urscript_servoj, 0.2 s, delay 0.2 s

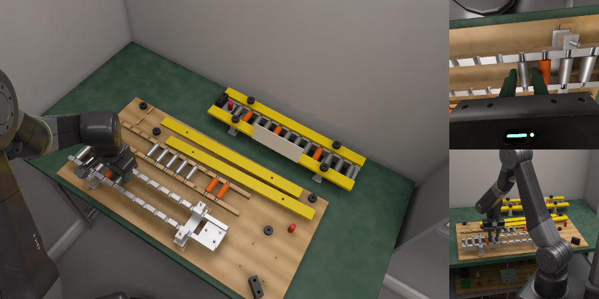R joints 13 39 100 0 41 35, 464 -162 62, 0 0 -100, 74 67 0, 26. Torso joints 445. Base. Camera -32 -258 905, 51 -21 -84, -28 -96 6
servoj([0.2305, 0.6799, 1.7504, 0.0001, 0.7079, 0.6070])
rq_move(194)
set_torso([0.445])
set_base([0.000, 0.000, 0.0000])

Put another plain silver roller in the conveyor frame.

servoj([0.2347, 0.6569, 1.7355, 0.0007, 0.7464, 0.6022])
rq_move(178)
